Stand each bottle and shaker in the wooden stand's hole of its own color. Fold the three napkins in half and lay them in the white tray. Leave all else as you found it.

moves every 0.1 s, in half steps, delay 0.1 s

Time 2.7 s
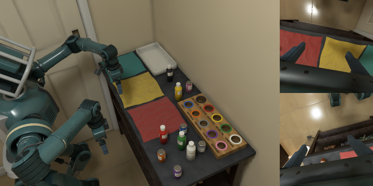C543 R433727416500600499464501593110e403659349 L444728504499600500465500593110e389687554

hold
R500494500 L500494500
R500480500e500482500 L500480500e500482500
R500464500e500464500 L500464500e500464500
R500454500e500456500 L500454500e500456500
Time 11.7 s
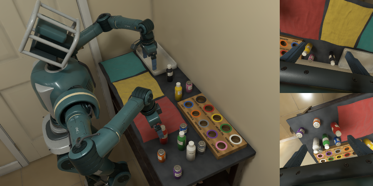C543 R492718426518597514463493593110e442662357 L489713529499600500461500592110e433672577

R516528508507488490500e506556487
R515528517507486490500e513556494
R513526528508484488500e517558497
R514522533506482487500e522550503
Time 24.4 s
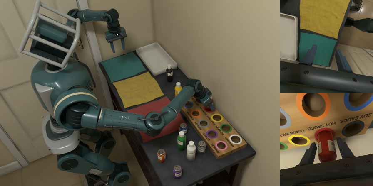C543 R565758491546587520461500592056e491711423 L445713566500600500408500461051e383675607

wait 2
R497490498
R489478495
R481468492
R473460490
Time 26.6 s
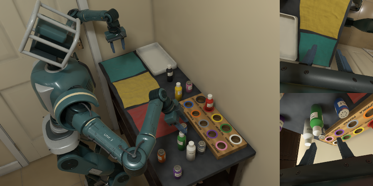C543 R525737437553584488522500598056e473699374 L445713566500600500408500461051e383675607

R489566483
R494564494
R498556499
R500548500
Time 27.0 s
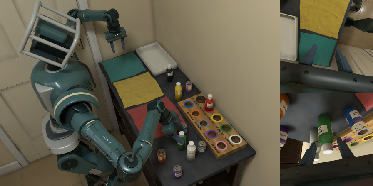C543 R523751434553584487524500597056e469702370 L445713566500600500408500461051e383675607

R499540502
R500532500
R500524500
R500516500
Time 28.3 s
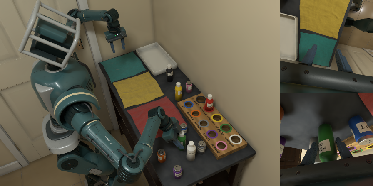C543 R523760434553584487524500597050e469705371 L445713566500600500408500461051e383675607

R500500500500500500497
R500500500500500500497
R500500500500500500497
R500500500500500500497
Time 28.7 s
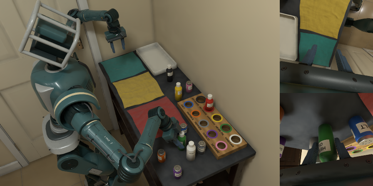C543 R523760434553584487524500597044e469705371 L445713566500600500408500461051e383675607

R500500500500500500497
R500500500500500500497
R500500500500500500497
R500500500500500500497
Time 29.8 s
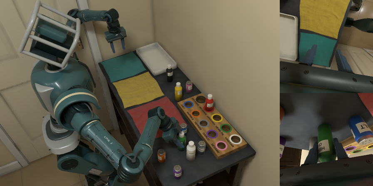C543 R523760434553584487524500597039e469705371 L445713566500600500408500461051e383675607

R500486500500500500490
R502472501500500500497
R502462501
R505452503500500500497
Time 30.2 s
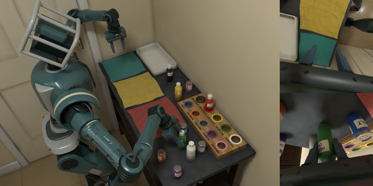C543 R523756434553584487524500597038e469704370 L445713566500600500408500461051e383675607

R510444507
R522440514500496500500
R538438522500488500500
R553452528500482500500
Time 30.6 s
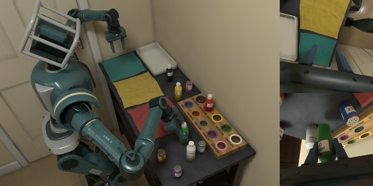C543 R526744436553584489521500598038e471702371 L445713566500600500408500461051e383675607

R566474531500478500500
R573490531500474500500
R577496529500472500500
R578502527500472500500
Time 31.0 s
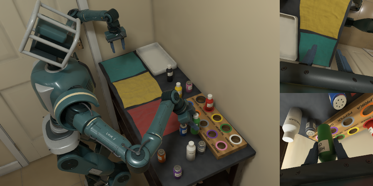C543 R541739443554584498503500600038e476702377 L445713566500600500408500461051e383675607

R578502527501474498500
R576506526501476498500
R575508525501480498500
R568510523501484498500
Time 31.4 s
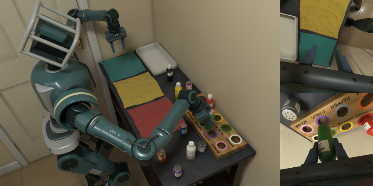C543 R559739449553584509484500599038e481703385 L445713566500600500408500461051e383675607

R563514520498486499500
R556518517498490499500
R549520516501492498500
R542522513501494498500
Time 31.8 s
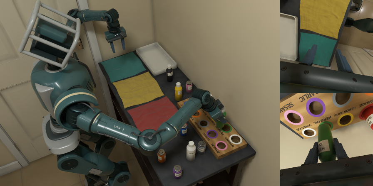C543 R572742453553584514475500597038e486704396 L445713566500600500408500461051e383675607

R531522511500496500500
R523524508
R516524505
R509522501
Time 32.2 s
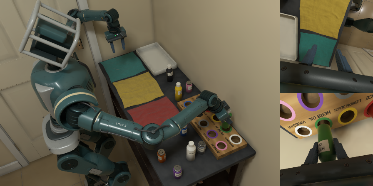C543 R579747455552584515472500596038e489705404 L445713566500600500408500461051e383675607

R504516501
R503508499
hold
R500500500
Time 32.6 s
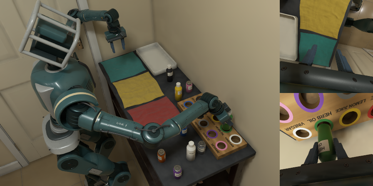C543 R580750456552584515472500596038e489706405 L445713566500600500408500461051e383675607

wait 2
R499502502
R501504503
R501506503
R500506500
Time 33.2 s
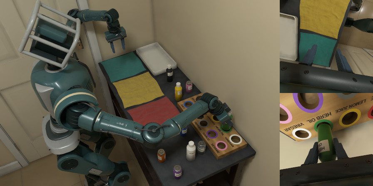C543 R580751456552584515472500596038e489706406 L445713566500600500408500461051e383675607

R498508499
R500510500
R500514500
R500516500
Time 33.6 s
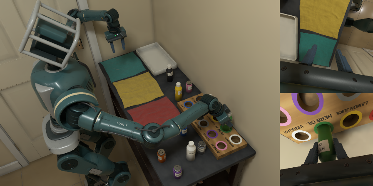C543 R580753456552584515472500596038e489707406 L445713566500600500408500461051e383675607

R500514500
R500514500
R498514499
R498512499
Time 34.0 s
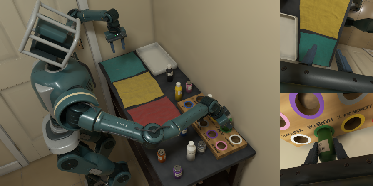C543 R581756456552584515472500596038e489709407 L445713566500600500408500461051e383675607

hold
hold
R500502500500500500518
hold
hold
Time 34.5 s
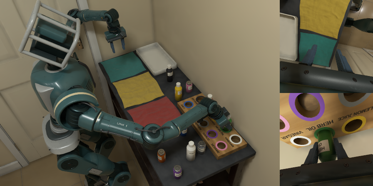C543 R580758456553584515472500596039e489709407 L445713566500600500408500461051e383675607

hold
hold
hold
R494490498
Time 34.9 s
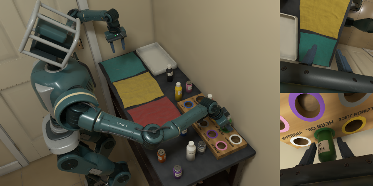C543 R580758456552584515472500596056e489709407 L445713566500600500408500461051e383675607

R487480498
R479470496
R472462491
R462452485
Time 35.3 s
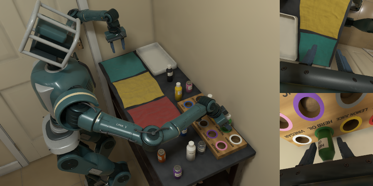C543 R577754455553584515472500596056e488708403 L445713566500600500408500461051e383675607

R454448479
R448446470500496500500
R446446462500494500500
R444450454500492500500
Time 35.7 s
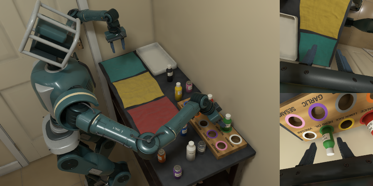C543 R567743451553584516471500596056e484704391 L445713566500600500408500461051e383675607

R443458448502492501500
R441472444502492501500
R436484444500490500500
R434494445500490500500
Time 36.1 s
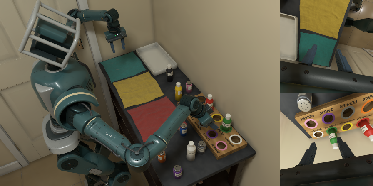C543 R554734439552583519466500594056e475699375 L445713566500600500408500461051e383675607

R434502445500492500500
R434508445501492498500
R437514447500494500500
R451536461500496500500
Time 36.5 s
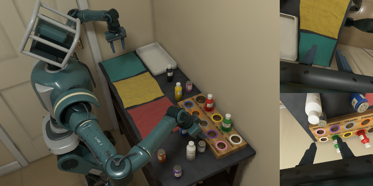C543 R541734429551583522460500592056e459692361 L445713566500600500408500461051e383675607

R470558476
R486566488
R496564495
R498558499
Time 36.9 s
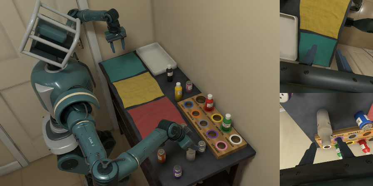C543 R532745421551583523458500591056e451688356 L445713566500600500408500461051e383675607

R500548500
R500540500
R500532500
R498524499
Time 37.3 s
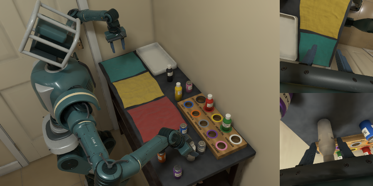C543 R532757421551583524458500591056e453691357 L445713566500600500408500461051e383675607

R498516499
R500508500
R502502501500498500500
hold
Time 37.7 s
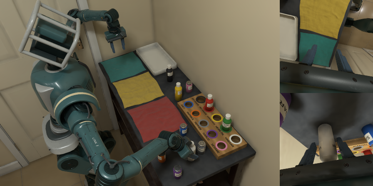C543 R532760421551583524458500591056e454692357 L445713566500600500408500461051e383675607

hold
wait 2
R500500500500500500497
R500500500500500500497
R500500500500500500497
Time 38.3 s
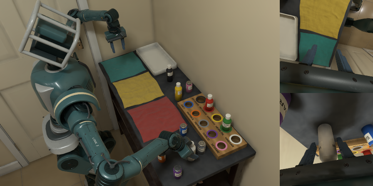C543 R532760421551583524457500590056e454692357 L445713566500600500408500461051e383675607

R500500500500500500497
hold
R500500500500500500497
hold
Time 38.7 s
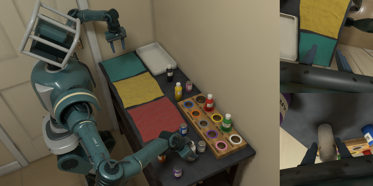C543 R532760421551583524457500590050e454692357 L445713566500600500408500461051e383675607

R500500500500500500497
hold
R500500500500500500497
hold
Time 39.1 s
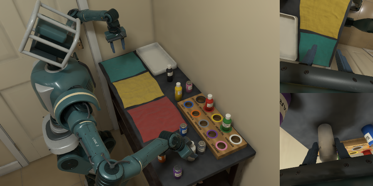C543 R532760421551583524457500590044e454692357 L445713566500600500408500461051e383675607

R500500500500500500497
hold
R498500499500500500497
hold
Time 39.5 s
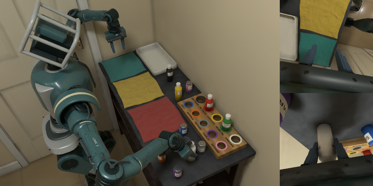C543 R532760421551583524457500590039e454692357 L445713566500600500408500461051e383675607

R500500500499500502497
R500500500499500502497
R500500500500500500497
R500500500500500500497
R500500500500500500497
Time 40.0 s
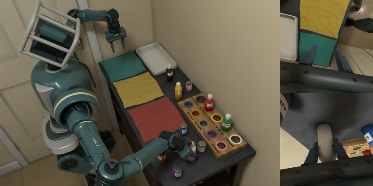C543 R532760421550583524457500591039e454692357 L445713566500600500408500461051e383675607

R500500500500500500497
R500496500500500500503
R500486500
R500472500500500500497
R500462500
R501450498500500500497
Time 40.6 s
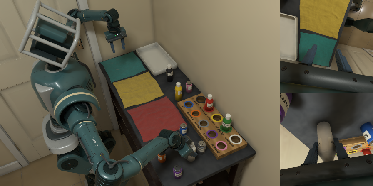C543 R531757421550583524457500590039e453691357 L445713566500600500408500461051e383675607

R503440499
R512432503500502500497
R529430507500504500497
R549442513500506500497
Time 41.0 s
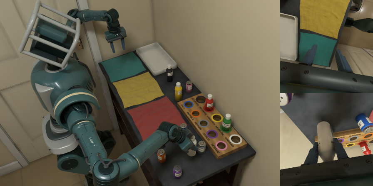C543 R533745421550583523458500591039e452689356 L445713566500600500408500461051e383675607

R566464517500508500497
R575486520500512500497
R580500524501516498497
R580508524501516498497e560524554
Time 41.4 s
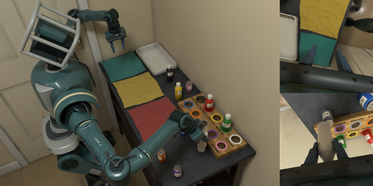C543 R546736424552583520464500593039e462695363 L445713566500600500408500461051e383675607

R580512524498516499497e559520560
R577512524498514499497 L500500500
R575514525500510500497
R571516523498508499497
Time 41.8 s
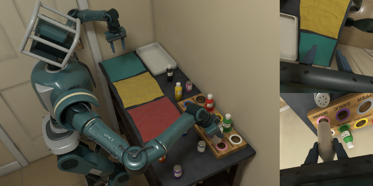C543 R564738430554583514475500597039e475700376 L445713566501600500408500461051e383675607

R564518523499506497497
R556520520499504497497
R549520516501504498497
R543522514500504500497
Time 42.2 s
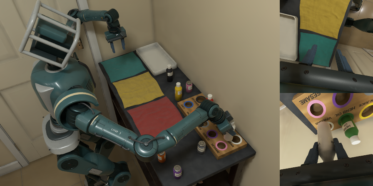C543 R578742435554583512479500598039e484703390 L445713566500600500408500461051e383675607

R534524510498502499497
R525524509499500497497
R516524505
R508522503
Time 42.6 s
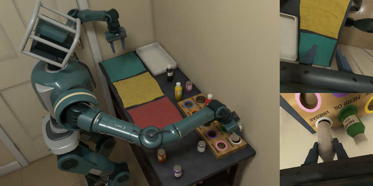C543 R586747438555583511481500598039e488704400 L445713566500600500408500461051e383675607

R506516502
R503510502500500500497
R500504500500500500497
R501500498500500500497
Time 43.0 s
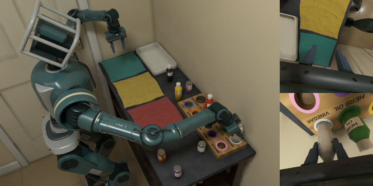C543 R588750438555583511481500598039e489705403 L445713566500600500408500461051e383675607

R501498498500500500497
R500498500500500500497
R499498502500500500497
R499500502500500500497
R499504502500500500497
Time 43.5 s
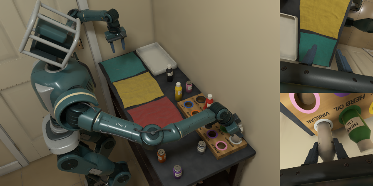C543 R588750438555583511481500598039e489705403 L445713566500600500408500461051e383675607

R500508500500500500497
R500510500500500500497
R500512500500500500497
R500512500
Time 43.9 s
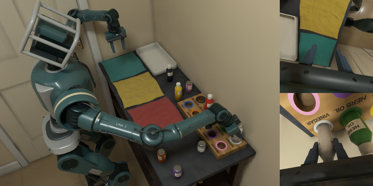C543 R588752438555583511481500598039e489706403 L445713566500600500408500461051e383675607

R498512499500500500497
R498512499500500500497
R500510500
R499506502500500500497
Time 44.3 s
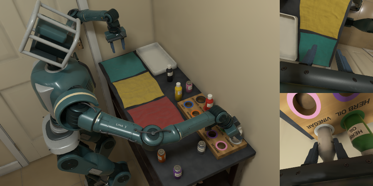C543 R588755438555583511481500598039e488707404 L445713566500600500408500461051e383675607

R499502502
hold
hold
R500502500500500500517
hold
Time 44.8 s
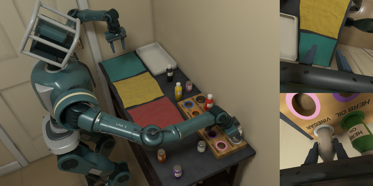C543 R588756438555583511481500598039e488707404 L445713566501600500408500461051e383675607

hold
hold
hold
hold
R494492498
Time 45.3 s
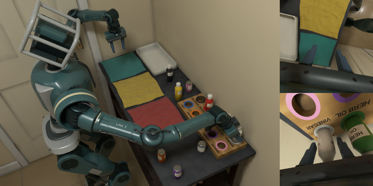C543 R588756438555583511481500598056e488707404 L445713566500600500408500461051e383675607

R486482496
R479472491
R472464491
R463454495
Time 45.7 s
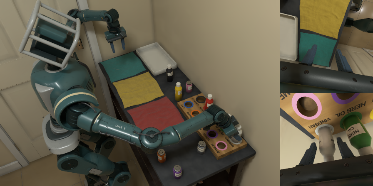C543 R585752437555583511481500598056e487706399 L445713566500600500408500461051e383675607

R453450503500498500500
R445452522500494500500
R442458541499492502500
R442466555501490503500
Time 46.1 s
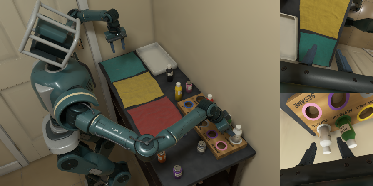C543 R575742439555583512479500598056e483703389 L445713566500600500408500461051e383675607

R446472565501488503500
R450476570499486502500
R451480571499486502500
R452484574501488503500
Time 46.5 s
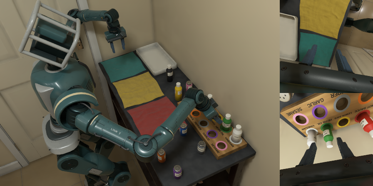C543 R563736450553583515472500596056e483702388 L445713566500600500408500461051e383675607

R453488575501488503500
R457492577499486502500
R458494578499486502500
R460498579501488503500
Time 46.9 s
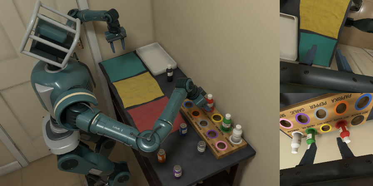C543 R552733468550584521461501592056e486702394 L445713566500600500408500461051e383675607

R460500579501490503500
R462500580500490500500
R463502581500490500500
R463504581499490502500
